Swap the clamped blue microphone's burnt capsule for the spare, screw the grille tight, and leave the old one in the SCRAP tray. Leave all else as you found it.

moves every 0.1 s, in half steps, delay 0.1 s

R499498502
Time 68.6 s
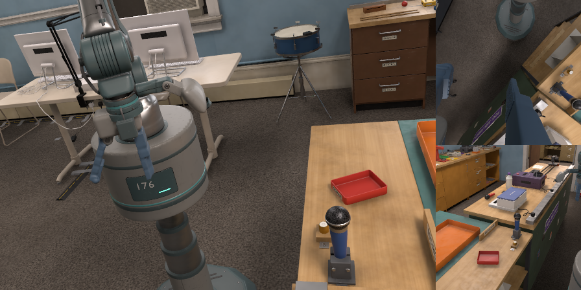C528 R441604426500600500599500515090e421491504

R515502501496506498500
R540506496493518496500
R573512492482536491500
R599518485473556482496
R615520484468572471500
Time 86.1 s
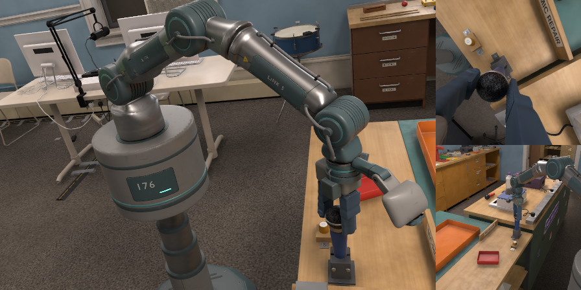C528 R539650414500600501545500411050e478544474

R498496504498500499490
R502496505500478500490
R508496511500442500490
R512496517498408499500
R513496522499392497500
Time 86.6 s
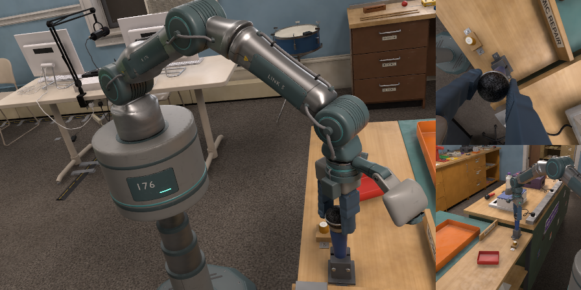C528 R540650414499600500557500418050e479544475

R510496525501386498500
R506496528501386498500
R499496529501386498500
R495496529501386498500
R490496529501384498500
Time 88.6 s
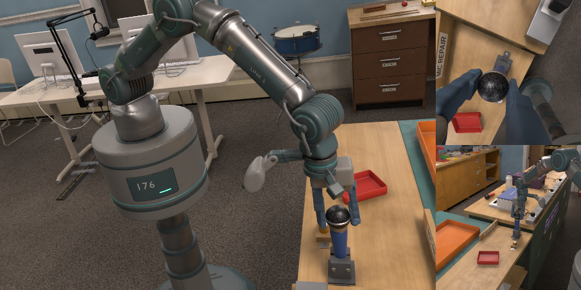C528 R530650420500600502400500504050e474534477

R502496487496426498500
R500496496498462499500
hold
hold
hold
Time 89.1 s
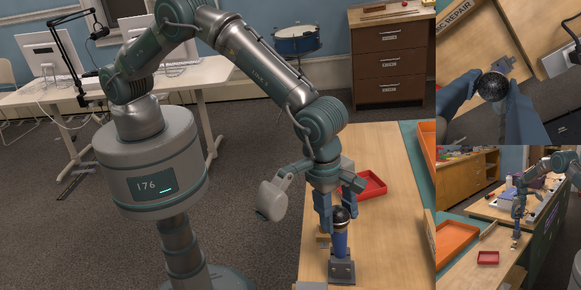C528 R531650417500600501412500452050e474536476

R496496503498500499516
hold
hold
hold
R496498504500520500500
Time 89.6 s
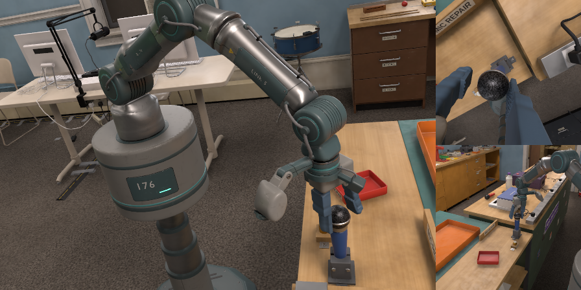C528 R530649417500600500412500452066e474536476

R487498512500554500500
R484496519500584500500
R489496526500602500500
R498496530500610500500
R506498532502614501500
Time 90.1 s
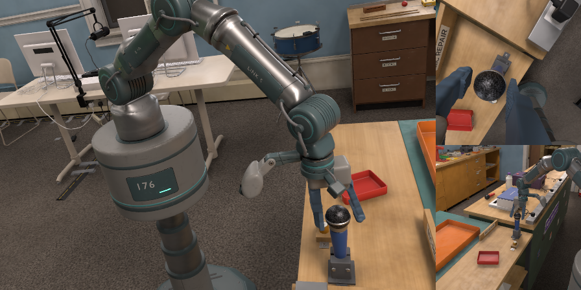C528 R529650421500600500401500512066e473533477

R511496528502614501500
R516496526500614500500
R521496521500614500500
R525498517501614498500
R527498509501614498500
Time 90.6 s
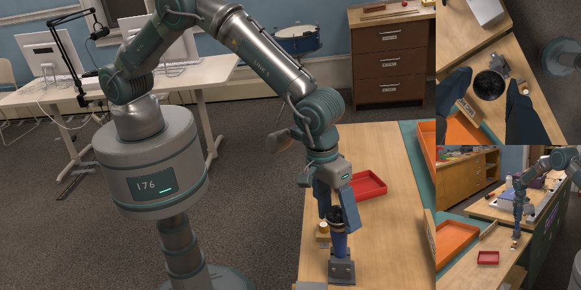C528 R533649427500600500458500591066e475531481

R527498504500614500500
R528496498500614500500
R526496493501614498500
R522496487501614498500
R518498482501614498500
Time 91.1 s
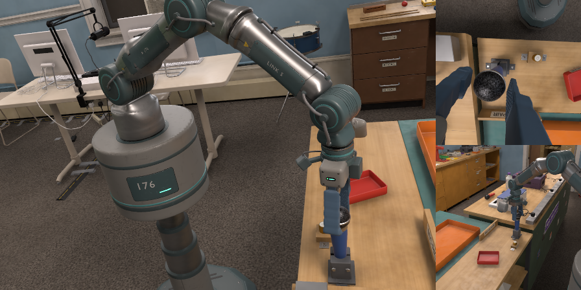C528 R540649426500600500555500583066e479536481

R516498477500614500500
R511498474498614499500
R504496473498614499500
R498496472498614499500
R492496471500614500500
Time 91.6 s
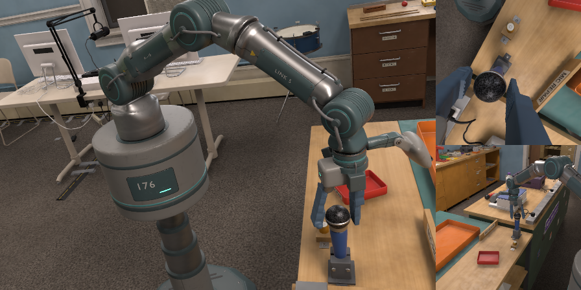C528 R544650420500600500600500496066e481543478

R487498473498614499500
R480498481498608499494
R476496490498596499500
R479494498500570500460
R488496501500534500460
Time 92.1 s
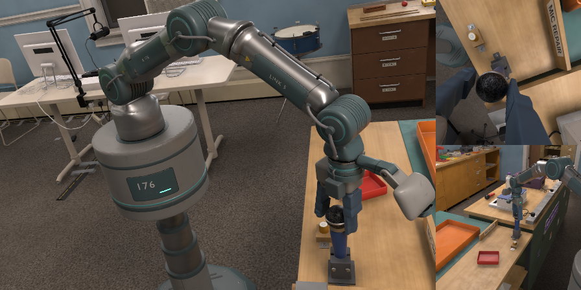C528 R540650414500600500556500417056e479544475

R494496504500508500490
R496496503500498500490
R501496507500476500490
R507496513498436499500
R510496521500402500500
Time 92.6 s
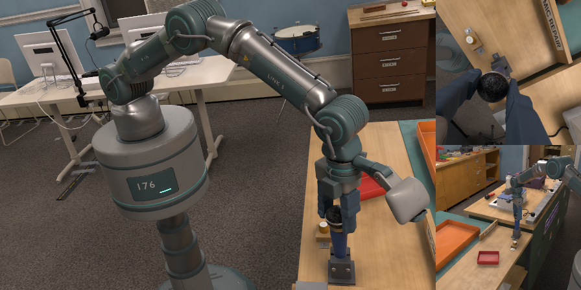C528 R540650415500600500558500419051e478544475

R510496525500384500500
R505496530500378500500
R500496531501376498500
R494496530503374499500
R489496530503374499500
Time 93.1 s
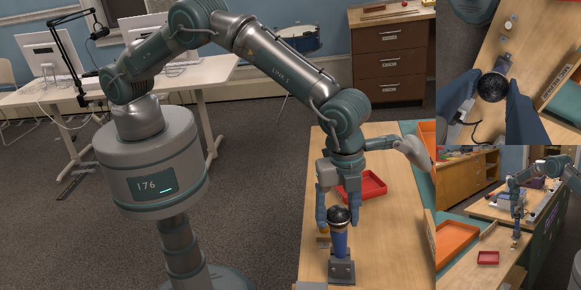C528 R543650420500600499600500509051e480541478

R484496528502376501500
R479496523502376501500
R475496519502376501500
R471496513502378501500
R471496508501378503500
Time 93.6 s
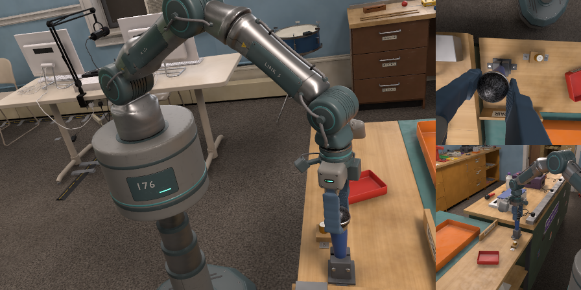C528 R538650426501600500536500593051e478536480

R470496503499378502500
R470496496499378502500
R473496491499378502500
R476496486499376502500
R480496481499376502500
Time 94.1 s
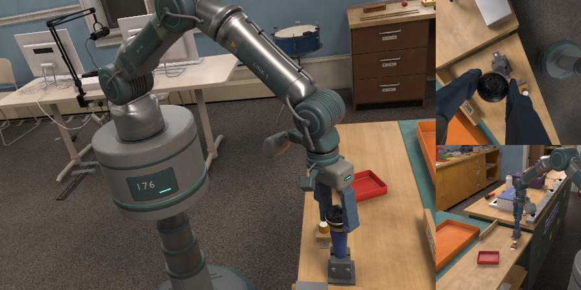C528 R532650425501600501434500575051e475532480

R486496479497378501500
R491494478496378500500
R496492476496382500500
R502492479498390499500
R503492486498418499500
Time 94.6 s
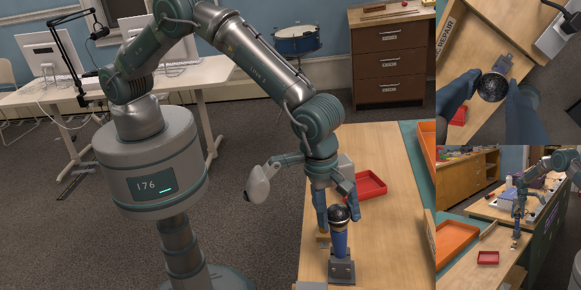C528 R530649419500600500403500478051e474534477

R501494494498460499500
hold
R497496501
hold
hold
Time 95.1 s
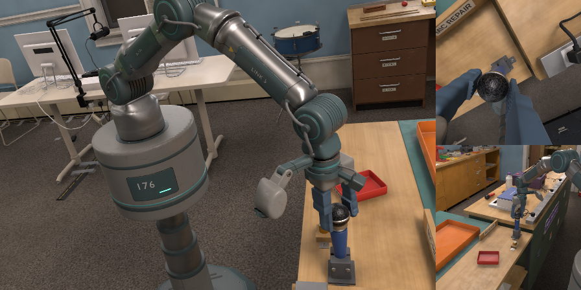C528 R530648417500600500412500452051e474535476

R499478502
R498458504
R498442504
R501444507
R516452526500508500500
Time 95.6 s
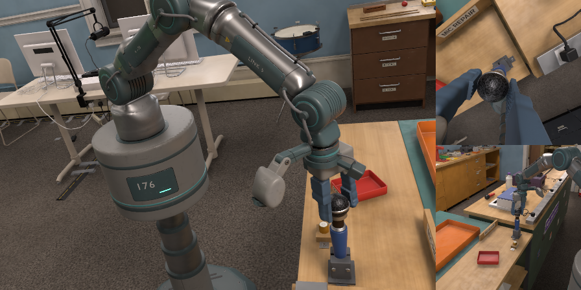C528 R531641417500600500412500453051e472532478

R534464548502522501500
R550486574502546501500
R561510589500566500500
R562536591500580500500
R560554586501588498500
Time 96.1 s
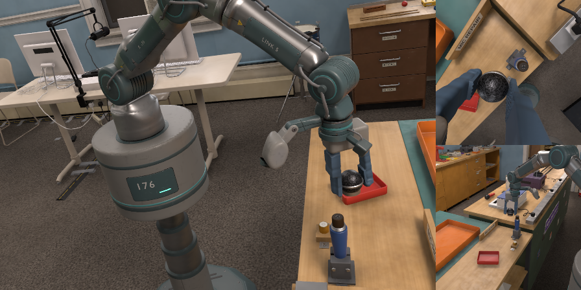C528 R542637433499600499401499487051e476528485

R555568579503594499500
R552574575501592498500
R549580572501586498500
R542588563501576498500
R529598546501554498500
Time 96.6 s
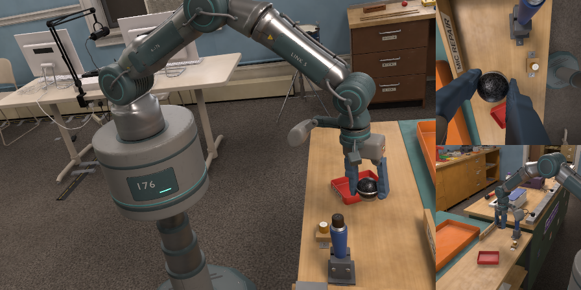C528 R557657452499600500421500562051e488537493

R517604529501532498500
R504590513501514498500
R500566504
R497532501
R496510503
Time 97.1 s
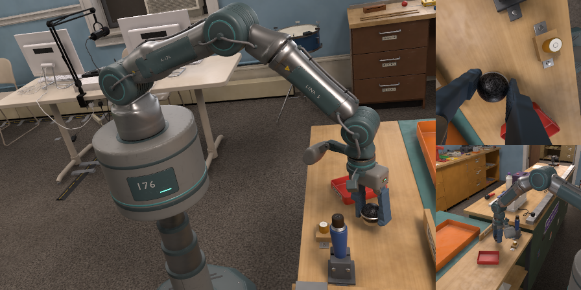C528 R560679457500600501436499577051e496553493

hold
R497496501
hold
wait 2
R498496499
hold
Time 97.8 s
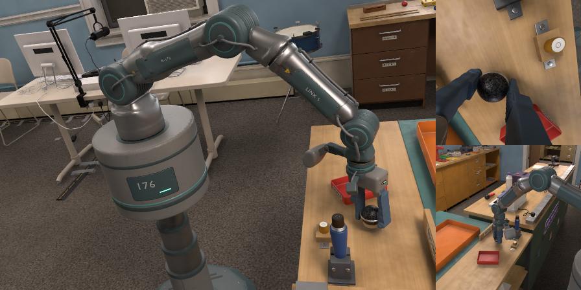C528 R560680457500600500436500577051e496554492

R497496501
hold
hold
R497506501
R497518501
R497526501
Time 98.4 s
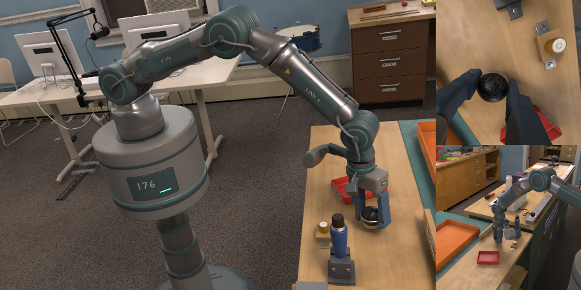C528 R560681456500600500436500577051e497555492

R498524504
R496514503
R496502503498500499500
hold
hold
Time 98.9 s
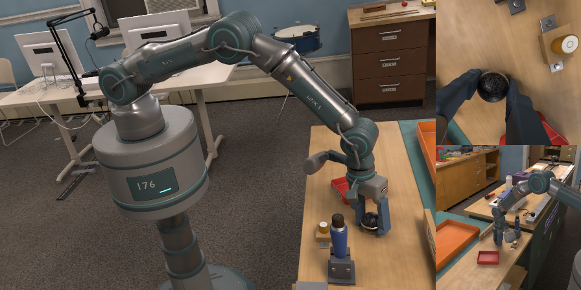C528 R560685457500600500436501577051e497558492

R499498502502500501515
hold
hold
hold
R496494503
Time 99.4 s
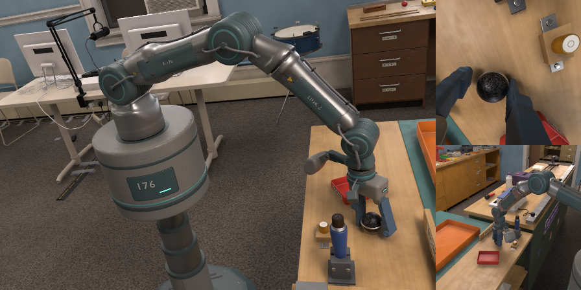C528 R560686457500600500436500577066e498558492

R493478505
R492454507498502499500
R495422506496508498500
R496398500497520496500
R490384484496548487500
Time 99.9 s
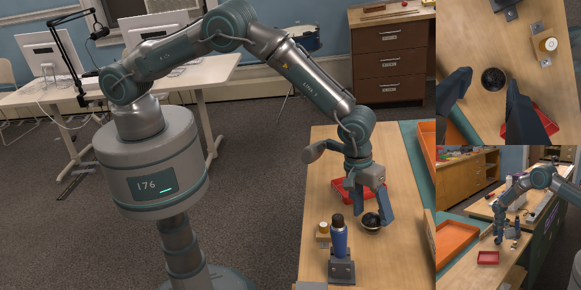C528 R559675457501600499439502579066e496551493

R481384466495576479494
R472396453496594473500
R468408444499598470485
R465416440503598468500
R463418435504596464492
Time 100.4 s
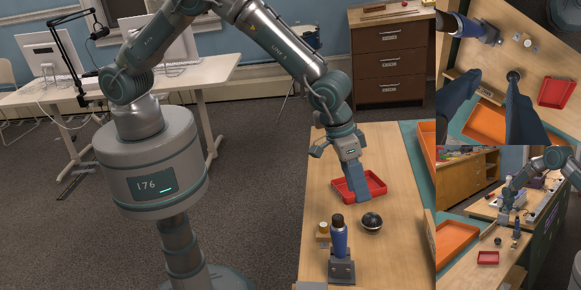C528 R554649447518598489508510599051e482527495

R455430424507592463500
R447448413511580465500
R445484412507552477500
R452518427504524488500
R472538457
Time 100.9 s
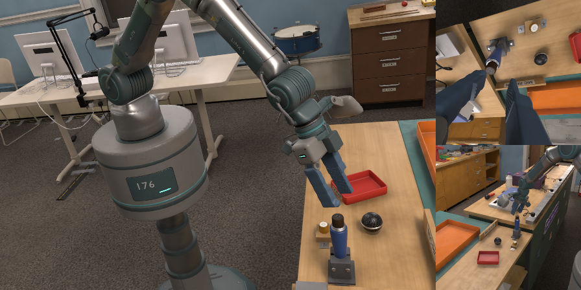C528 R542638426533592479568493573043e468516490

R487540485500502500489
R494536499
R492530498497500501485
R491518496
R492506498500500500472
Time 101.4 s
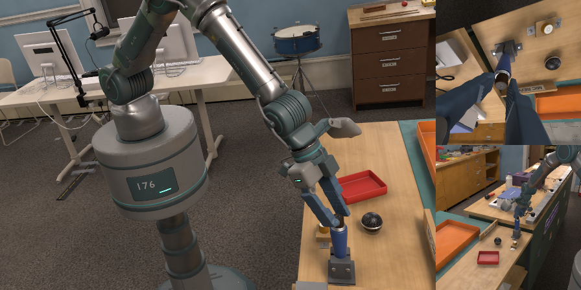C528 R539648422533592478569493572028e469522484

hold
hold
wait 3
R497484501
R498468504
R502444510
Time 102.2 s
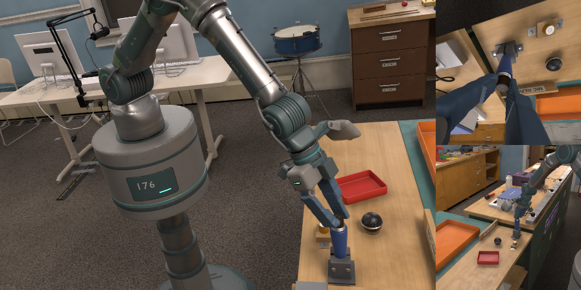C528 R539648421533592478569493572022e469522484

R508438524
R524458559
R540492594497500501500
R550516614496502503500
R551522617
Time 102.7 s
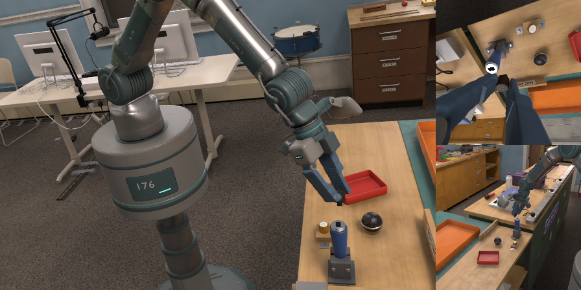C528 R543638432532592477569493572022e469515492

R547524615499504502500
R546526614499504502500
R548532614498504504500
R548538614
R546544610497502501500
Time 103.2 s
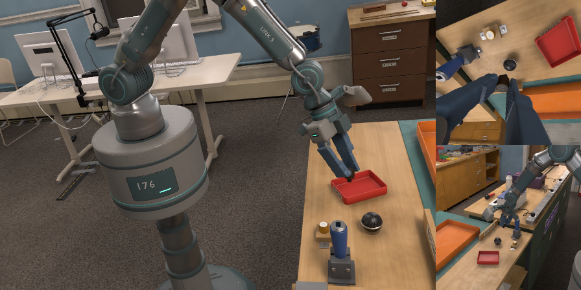C528 R557646461529592474571497570022e480517507

R543550606497502501500
R541558601
R540564594500502500500
R530560575500502500500
R520548555
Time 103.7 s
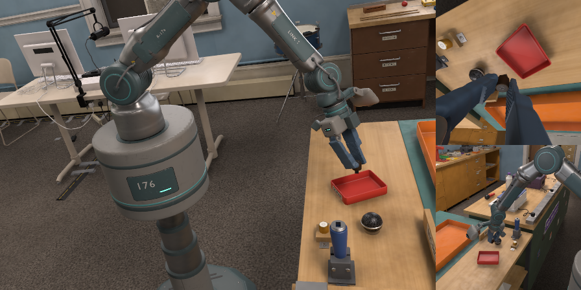C528 R569660487527592472573500569022e493527520

R510526530
R501508512
hold
hold
R496518507
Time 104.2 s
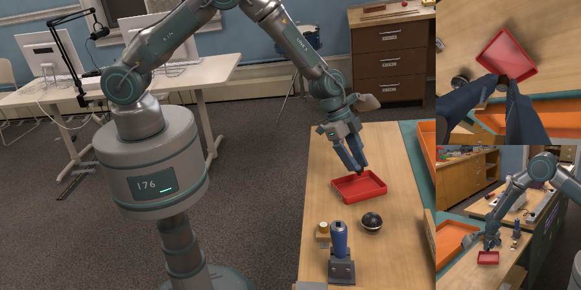C528 R572667494527592472573500568022e497532524

R498538513
R498552513
R500546509
R497538505
R496528503
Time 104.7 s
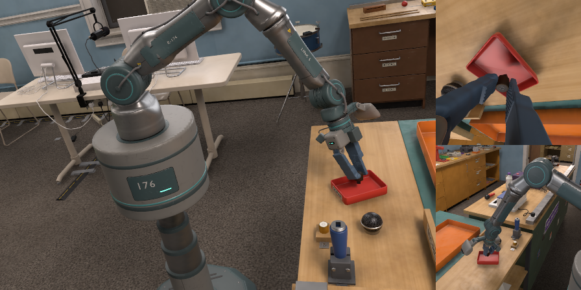C528 R572676496526592472573500568022e501539524

R496516503
R496504503500500500516
hold
R497496501
hold
